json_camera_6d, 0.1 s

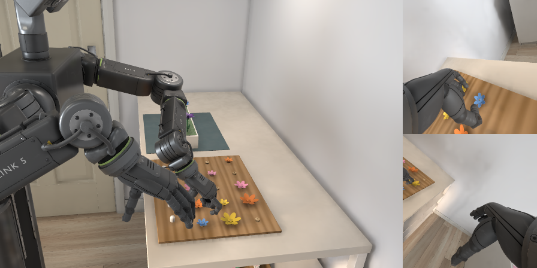R -72 134 593, -4 90 42, 100 0 9, 81, tips 13 -10 103, 18 89 104, 3 90 105, -11 90 102, -24 88 86. L 3 216 987, -4 90 42, -95 -17 26, 25, tips 13 -13 90, 13 -66 92, 5 -36 62, -8 -34 56, -18 -33 50. Base. Camera 661, 4 -91 -42
{"right": {"position": [-0.072, 0.134, 0.593], "rotation": [-0.083, -0.426, 0.901, 0.996, 0.003, 0.094], "gripper": 0.081, "thumb": [0.013, -0.010, 0.103], "index": [0.018, 0.089, 0.104], "middle": [0.003, 0.090, 0.105], "ring": [-0.011, 0.090, 0.102], "little": [-0.024, 0.088, 0.086]}, "left": {"position": [0.003, 0.216, 0.987], "rotation": [-0.303, 0.392, -0.868, -0.952, -0.166, 0.257], "gripper": 0.025, "thumb": [0.013, -0.013, 0.090], "index": [0.013, -0.066, 0.092], "middle": [0.005, -0.036, 0.062], "ring": [-0.008, -0.034, 0.056], "little": [-0.018, -0.033, 0.050]}, "base": [0.000, 0.000, 0.000]}

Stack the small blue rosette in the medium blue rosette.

{"right": {"position": [-0.072, 0.134, 0.593], "rotation": [-0.084, -0.426, 0.901, 0.996, 0.002, 0.094], "gripper": 0.081, "thumb": [0.013, -0.010, 0.103], "index": [0.018, 0.089, 0.104], "middle": [0.003, 0.090, 0.105], "ring": [-0.011, 0.090, 0.102], "little": [-0.024, 0.088, 0.086]}, "left": {"position": [0.004, 0.218, 0.986], "rotation": [-0.303, 0.393, -0.868, -0.952, -0.167, 0.257], "gripper": 0.025, "thumb": [0.013, -0.013, 0.090], "index": [0.013, -0.066, 0.092], "middle": [0.005, -0.036, 0.062], "ring": [-0.008, -0.033, 0.055], "little": [-0.018, -0.033, 0.050]}, "base": [0.000, 0.000, 0.000]}
